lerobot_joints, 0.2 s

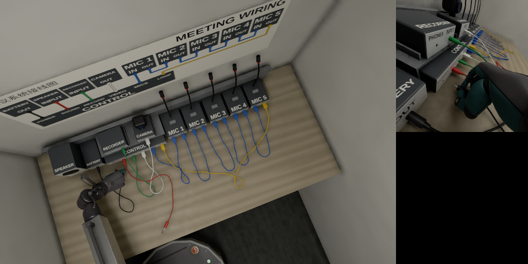R joints -7 71 209 -44 -66 121, 777 -31 16, 33 -1 -94, -2 -100 0, 0, tips 18 37 105, 19 56 103, 7 31 75, -8 28 70, -16 29 62. Torso joints 699. Base. Camera 560 -367 1404, 17 -7 -98, -42 -91 0
{"j1.pos": -7.1, "j2.pos": 71.4, "j3.pos": 209.1, "j4.pos": -43.9, "j5.pos": -65.8, "j6.pos": 121.5, "grip.pos": 0, "thumb_x.pos": 18.1, "thumb_y.pos": 37.2, "thumb_z.pos": 104.6, "index_x.pos": 19.3, "index_y.pos": 55.7, "index_z.pos": 103.0, "middle_x.pos": 6.9, "middle_y.pos": 31.0, "middle_z.pos": 74.8, "ring_x.pos": -7.9, "ring_y.pos": 28.3, "ring_z.pos": 70.0, "little_x.pos": -16.1, "little_y.pos": 29.0, "little_z.pos": 61.7, "t1.pos": 698.9, "forward.pos": 0.0, "left.pos": 0.0, "turn_left.pos": 0.0}

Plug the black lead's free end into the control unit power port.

{"j1.pos": -6.9, "j2.pos": 71.5, "j3.pos": 216.7, "j4.pos": -43.9, "j5.pos": -65.8, "j6.pos": 121.5, "grip.pos": 1, "thumb_x.pos": 20.9, "thumb_y.pos": 57.6, "thumb_z.pos": 89.2, "index_x.pos": 23.7, "index_y.pos": 38.5, "index_z.pos": 90.0, "middle_x.pos": 6.8, "middle_y.pos": 31.3, "middle_z.pos": 75.0, "ring_x.pos": -8.2, "ring_y.pos": 28.3, "ring_z.pos": 67.6, "little_x.pos": -15.2, "little_y.pos": 29.2, "little_z.pos": 63.6, "t1.pos": 698.9, "forward.pos": 0.1, "left.pos": 0.0, "turn_left.pos": 0.0}
